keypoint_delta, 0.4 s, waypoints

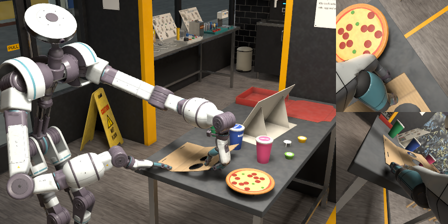R -116 1095 1789, 26 97 -2, 80 -20 57, 36, tips 72 128 92, 38 178 119, 6 190 126. L 183 991 1773, -55 74 39, -61 -68 42, 0, tips 22 -47 152, 32 -64 154, 5 -66 153. Base. Camera 1878, -1 37 93, 100 2 0

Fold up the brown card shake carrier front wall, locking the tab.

R505512503497497495474509479t501500500i500482516m500496503 L476480520544544466550535462t504468485i496522489m501510495 B500500500
